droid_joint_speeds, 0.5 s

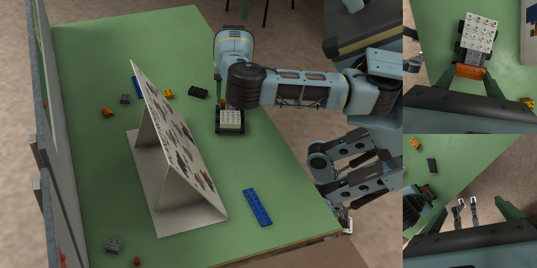R joints 151 36 -90 105 -64 99 -109, 459 -149 266, 0 0 -100, 0 -100 0, 110. L joints 128 18 -99 100 -87 97 2, 467 83 55, -4 27 -96, 99 17 1, 62. Torso joints 304. Base. Camera 338 1227 981, 14 -71 -69, -98 -20 1

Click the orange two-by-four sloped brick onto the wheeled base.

[0.00, 0.01, 0.00, 0.02, 0.00, 0.00, 0.01, 0.00, 0.06, 0.00, 0.01, 0.02, 0.06, 0.02, 0.01, 0.52, 0.002, 0.000, 0.000, 0.000]
